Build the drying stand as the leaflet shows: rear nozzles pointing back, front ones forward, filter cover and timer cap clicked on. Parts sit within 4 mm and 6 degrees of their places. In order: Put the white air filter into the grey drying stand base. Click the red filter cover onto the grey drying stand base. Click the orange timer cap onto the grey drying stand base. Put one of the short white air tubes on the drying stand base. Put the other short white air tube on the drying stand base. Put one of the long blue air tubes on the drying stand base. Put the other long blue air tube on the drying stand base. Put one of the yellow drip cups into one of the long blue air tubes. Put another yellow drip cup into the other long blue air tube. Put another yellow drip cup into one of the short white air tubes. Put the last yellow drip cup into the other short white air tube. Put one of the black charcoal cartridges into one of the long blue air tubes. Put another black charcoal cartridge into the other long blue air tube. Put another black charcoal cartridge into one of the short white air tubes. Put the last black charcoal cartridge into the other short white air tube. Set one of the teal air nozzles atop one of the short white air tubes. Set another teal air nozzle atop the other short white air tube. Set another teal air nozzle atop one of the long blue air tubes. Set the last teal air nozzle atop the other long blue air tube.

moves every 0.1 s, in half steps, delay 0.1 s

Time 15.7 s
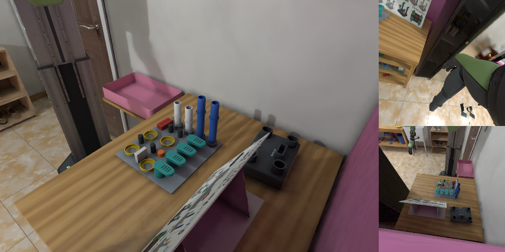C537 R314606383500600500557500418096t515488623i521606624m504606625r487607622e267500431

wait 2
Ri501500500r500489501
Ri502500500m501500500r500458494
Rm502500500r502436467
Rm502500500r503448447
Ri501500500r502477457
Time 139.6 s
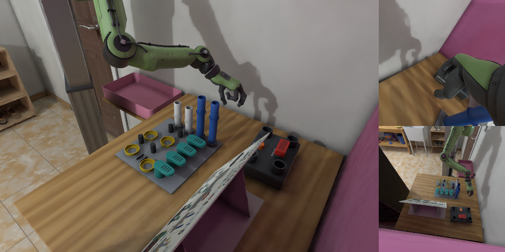C537 R544625455518598498592482464044t515518624i524576626m506576625r490540566e448565433

R457510514503470495500
R458506517503468495500
R460500521503466495500
R463498520502466497500
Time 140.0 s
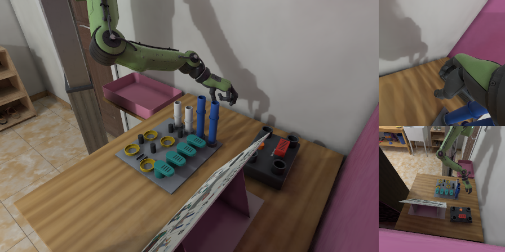C537 R536627458521598504597480485044t515518624i524576626m506576625r490540566e442560426

R466494519502466497500
R468492518503466495500
R471488518503464495500
R471488518502464497500
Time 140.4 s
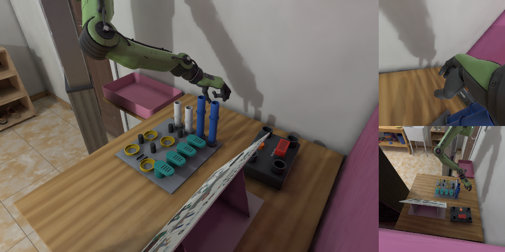C537 R530626462523597511597476508044t515518624i524576626m506576625r490540566e439553420

R471488518500466496500
R472488516500466496500
R471486513500464496500
R471486511502464497500
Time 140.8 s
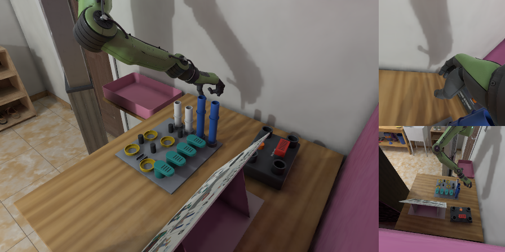C537 R524623466522596517591473532044t515518624i524576626m506576625r490540566e440545415

R472486509501466498500
R470488508501466498500
R466488506499464497500
R466490503498464499500
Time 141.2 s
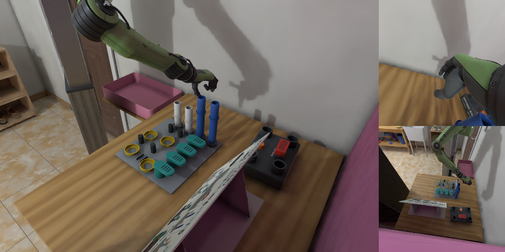C537 R517621468519596523579472554044t515518624i524576626m506576625r490540566e443537411

R463490499499466502500
R462492498501466503500
R457494493500466504500
R455498490499468506500
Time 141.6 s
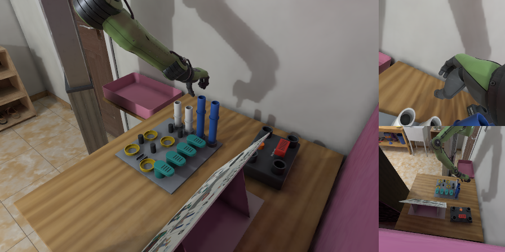C537 R509619468512596526564472572044t515518624i524576626m506576625r490540566e447528409

R451502485498470508500
R448504481497472510500
R445508475497476512500
R446514473497484512500
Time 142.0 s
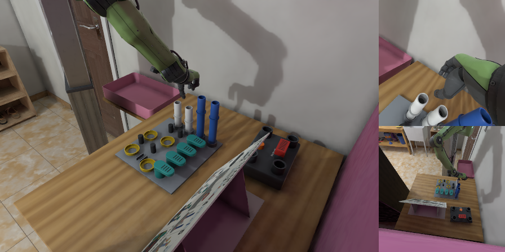C537 R499619464501597526549477584044t515518624i524576626m506576625r490540566e452521409

R456516476496496511500
R468516483498504508500
R483512490499508506500
R493508496499508502500
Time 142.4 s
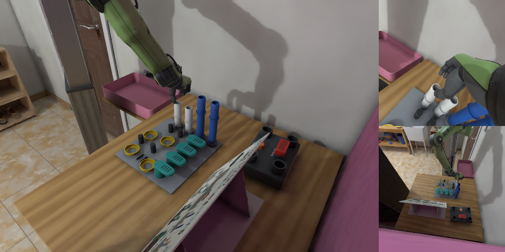C537 R490623460494597524548481586044t515518624i524576626m506576625r490540566e453519408

R500504500
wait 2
R500500500
hold
R500502500500502500500
hold
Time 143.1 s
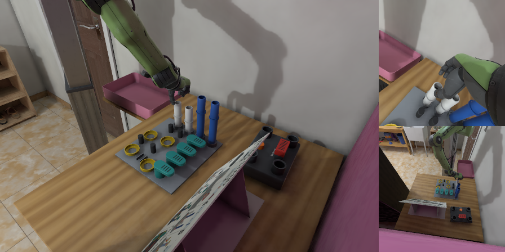C537 R490623459495597524551482584044t515518624i524576626m506576625r490540566e451520408

R502502501499504502500
hold
hold
R499500502500502500500
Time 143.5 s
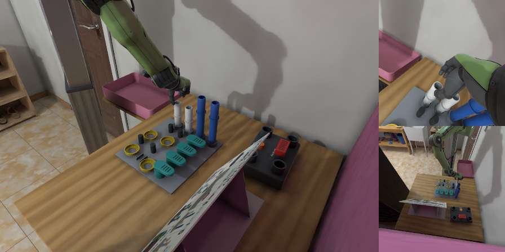C537 R490624459494597523553483583044t515518624i524576626m506576625r490540566e451520408

hold
R500500500
hold
hold
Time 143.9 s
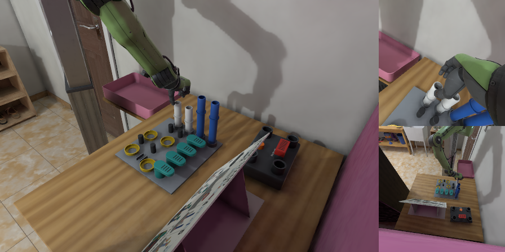C537 R490624459495597523553483583044t515518624i524576626m506576625r490540566e450520408

hold
R500510500e500510500
R499526502e500526500
R499544502e497542501
R502554501e496550500
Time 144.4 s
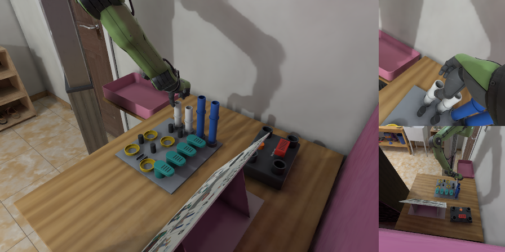C537 R490627459495597523553483583044t515518624i524576626m506576625r490540566e450523408

R502558501e494552499
R502554501e496550500
R501544503e504544500
R502528501e509530501
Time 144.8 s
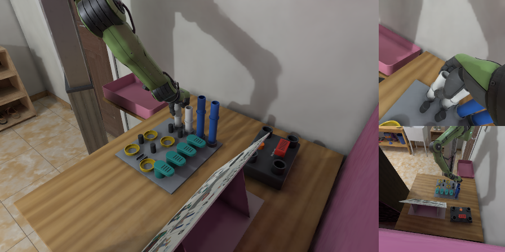C537 R490638459496597523554483582044t515518624i524576626m506576625r490540566e449533408

R502512501
R500500500
hold
hold
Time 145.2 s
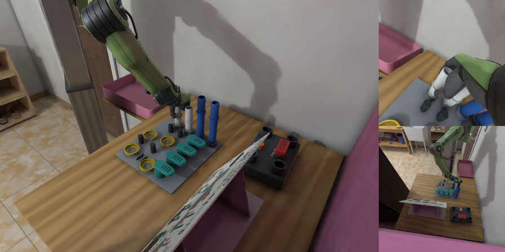C537 R490640459495597523553483583044t515518624i524576626m506576625r490540566e450537408

hold
hold
hold
hold
R500500500502500501500
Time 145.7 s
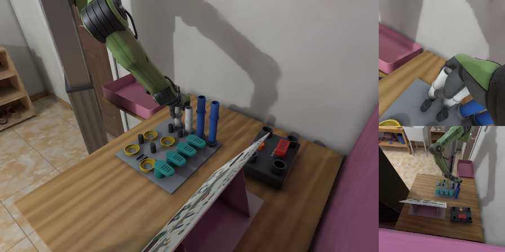C537 R490640459495597523553483583044t515518624i524576626m506576625r490540566e450537408

hold
hold
hold
Rt500506500i500495500m500495500
hold
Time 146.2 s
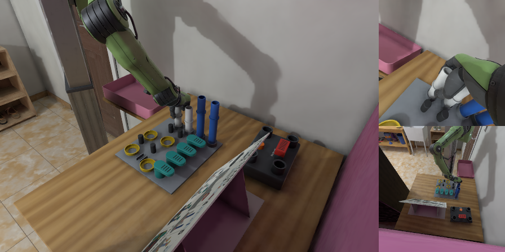C537 R490641459494597524554483583044t515518624i524576626m506576625r490540566e450537408

Ri500494500m500495500
Rt500504500i500494500m500495500
Rt500504500i500494500m500495500
Rt500504500i500494500m500495500
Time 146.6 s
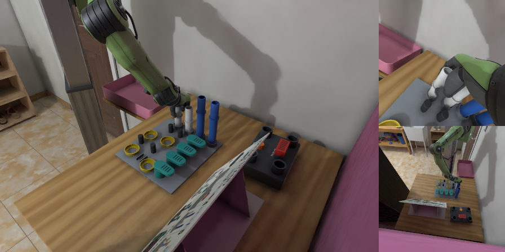C537 R490640459494597524554483583031t515523624i524570626m506570625r490540566e450537408

Rt500499500i500497500m500495500
Rt500501500m501500500
Rt501511497i499495498m500497498r500500499
Rt502522494i498491497m500493497r500500497
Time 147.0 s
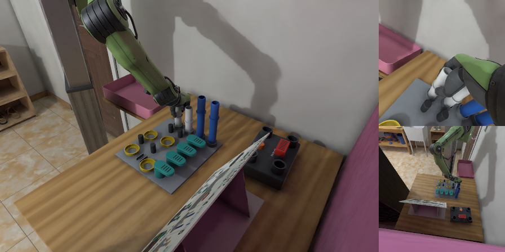C537 R490640459494597524554483583027t515523625i524566626m506566626r490540566e450537408

Rt503528491i498487496m499489496
Rt502526492m500489496r500500497
Ri498486496r500500497
hold
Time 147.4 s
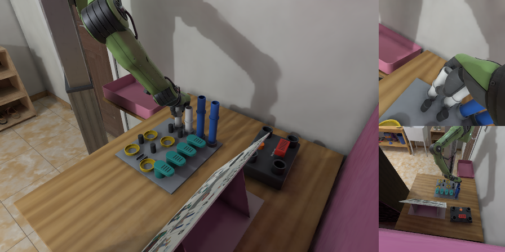C537 R490641459494597524554483583023t515527624i524566625m506566625r490540563e450537408

Rr500500497
hold
Rr500501497
R499494502
R499482502e497484501
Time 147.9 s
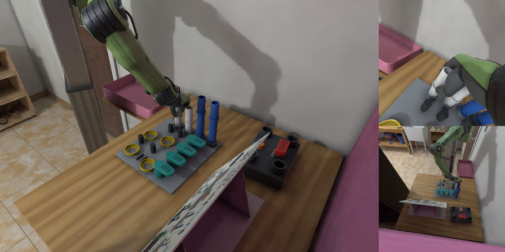C537 R490641459494597524554483583023t515527624i524565625m507566625r490540559e450537408

R499466502r500501498e498468499
R499450502e502456501
R499442502e506450501
R500442500m499489496r500501499e504450500
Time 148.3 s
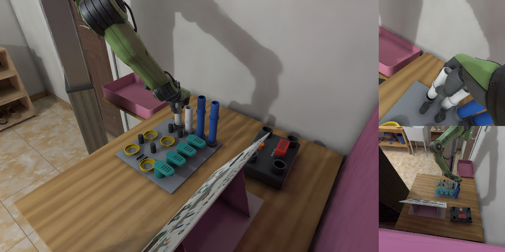C537 R490635459494597524553483583023t515527624i524565626m507566625r490542557e450531408

R498448499e500454500
R498462499e491462499
R498480499e491480499
hold
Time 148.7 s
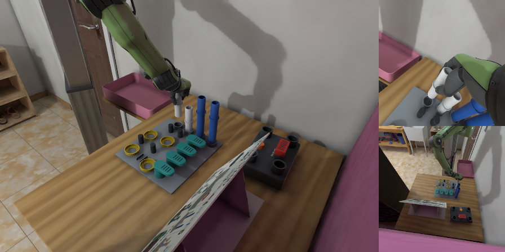C537 R490625459494597524553483583023t515527624i524565625m506565625r490543556e451521408

hold
hold
hold
B500500498
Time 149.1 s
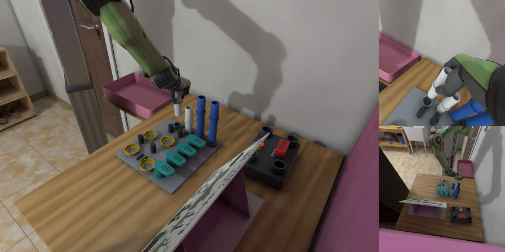C537 R490624459494597524554483583023t515527624i524565625m506565625r490543556e450521408

B500500489
B500500471
R498500499 B500500453
B500500443
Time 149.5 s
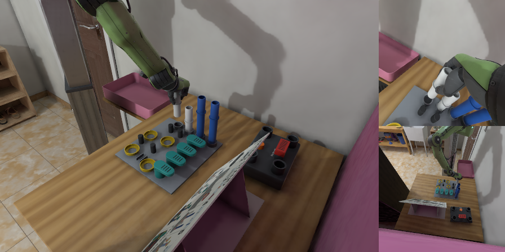C537 R489624457495597524556483581023t515527624i524565625m506565625r490543556e447521406

R497500496 B500500444
R498500499 B500500455
B500500473
hold
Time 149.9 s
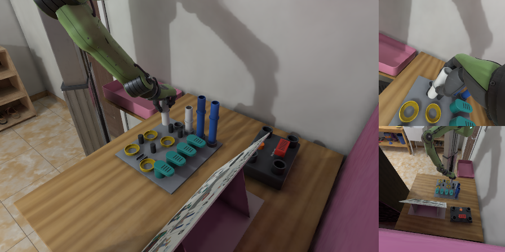C537 R477624442499597525568482571023t515527624i524565625m506565625r490543556e428521400

R505498504
hold
hold
hold
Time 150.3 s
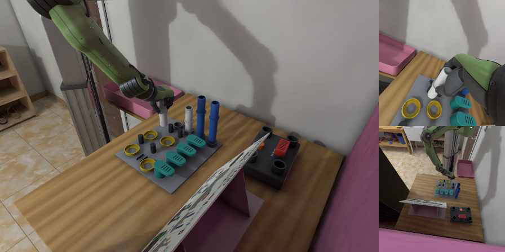C537 R477624442499597525569483570023t515527624i524565625m506565625r490543556e427521399

hold
R515500488496502499500
R535500472491506497500
R558500454485510495500
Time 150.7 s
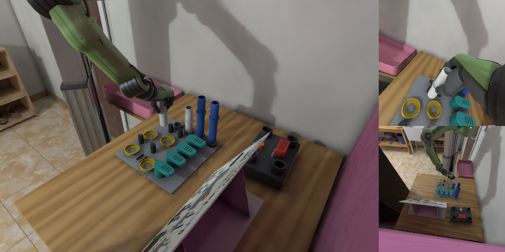C537 R477624441500597524569483570023t515527624i524565625m506565625r490543556e427520399

R572496444482514492500
R583490438482518490500
R585486436481520487500
R587480439481522487500
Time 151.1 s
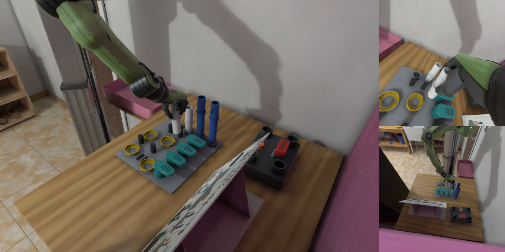C537 R492623430506599513575487565023t515527624i524565625m506565625r490543556e431520399

R588474441484524486500
R588470446487528483500
R585468449489530482500
R580464453491530482500
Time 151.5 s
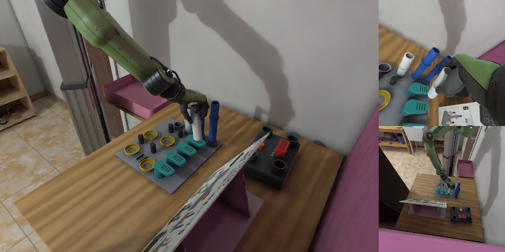C537 R510618417517599500584486553023t515527624i524565625m506565625r490543556e434520400

R576462458494530481500
R572462463496532482500
R566464468498532482500
R560466472500532481500
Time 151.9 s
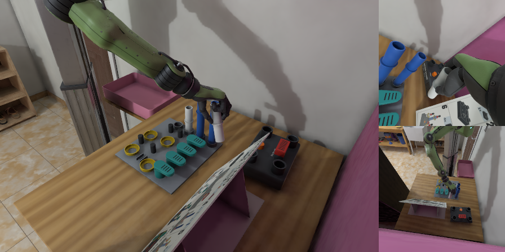C537 R526610408528596490591477535023t515527624i524565625m506565625r490543556e435524401

R555468475502532482500
R552468478504532482500
R549470481506532483500
R545472486510532484500
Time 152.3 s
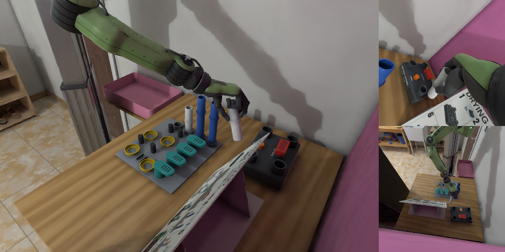C537 R538603402537592484593465513023t515527624i524565625m506565625r490543556e436530403

R542476489512532485500
R541478493511532487500
R537482496513532487500
R537482498514532490500
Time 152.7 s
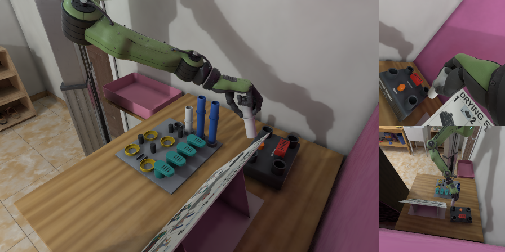C537 R547598399542589482589456489023t515527624i524565625m506565625r490543556e437538406

R534486499516532491500
R531490502515532493500
R528492503517532493500
R526496505518530496500
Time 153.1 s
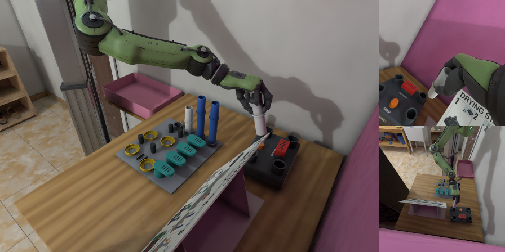C537 R554595399543588482581453464023t515527624i524565625m506565625r490543556e441547412

R523498506518530496500
R520504509519530500500
R516508508518530502500
R512514508520530505500
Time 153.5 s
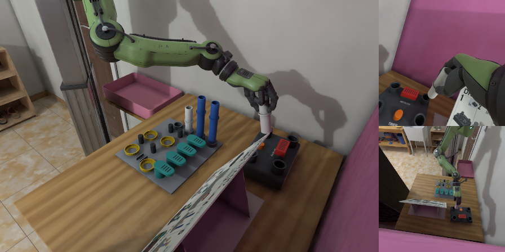C537 R559596400542590485569458441023t515527624i524565625m506565625r490543556e447554419

R508518507520528505500
R502526505519528507500
R497532501516526510500
R491542495514526513500
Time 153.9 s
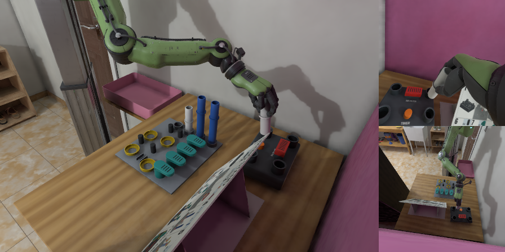C537 R560600402536593489556469423023t515527624i524565625m506565625r490543556e454559426

R487550489512522515500
R484556486508516513500
R482554485505508510500
R487544489502502505500
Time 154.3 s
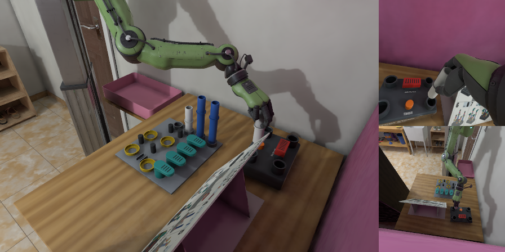C537 R558610400525596493546482413023t515527624i524565625m506565625r490543556e459561432

R494530494501498503500
R497514497
hold
hold
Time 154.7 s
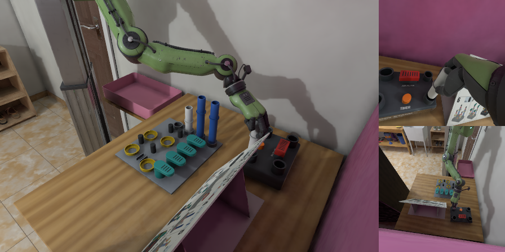C537 R556617399523597495546485413023t515527624i524565625m506565625r490543556e460562434

hold
R499504502500498500500
R499510502500496500500
R499514502500496500500
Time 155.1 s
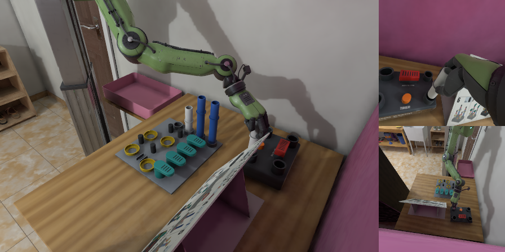C537 R556618399523597495547484413023t515527624i524565625m506565625r490543556e460562434

R500512500500496500500
R500512500500496500500
R500510500
R498506499500498500500
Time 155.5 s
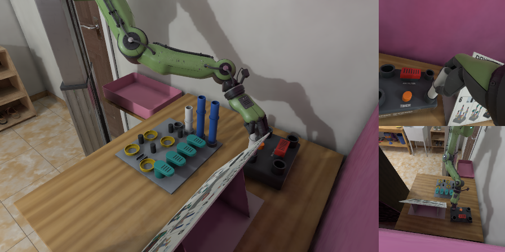C537 R556621399523597495549484414023t515527624i524565625m506565625r490543556e460563434

R500502500
hold
hold
R499508502500498500500
R499518502500494500500
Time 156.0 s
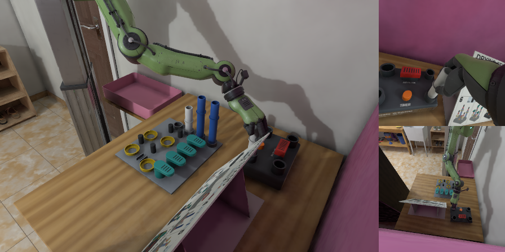C537 R556621399523597495550484415023t515527624i524565625m506565625r490543556e460563435

R500526500500492500500
R500526500500492500500
R500520500500494500500
R500512500
